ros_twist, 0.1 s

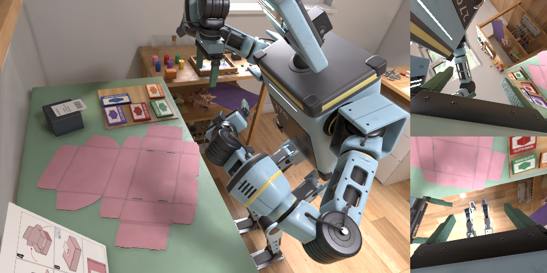R 420 -103 330, 0 0 -100, 0 -100 0, 110. L 382 24 256, -50 -85 -19, 66 -22 -72, 110. Base. Camera 750 637 760, -33 -68 -65, -93 35 10

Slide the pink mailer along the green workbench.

right_twist: {linear: {x: 0.000, y: 0.000, z: 0.000}, angular: {x: 0.00, y: 0.00, z: 0.00}}
right_gripper: {position: 0.110}
left_twist: {linear: {x: 0.021, y: 0.036, z: -0.159}, angular: {x: 0.64, y: -1.00, z: -0.44}}
left_gripper: {position: 0.110}
cmd_vel: {linear: {x: 0.000, y: 0.000}, angular: {z: 0.00}}
